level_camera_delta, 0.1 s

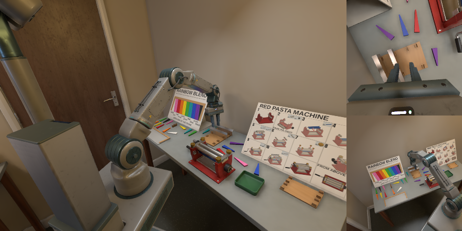R 221 484 933, 4 98 -18, -94 -2 -34, 28. Base. Camera 1371, -5 38 92, 99 13 0

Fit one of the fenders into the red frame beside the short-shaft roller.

R521518523517476506500 B500500500
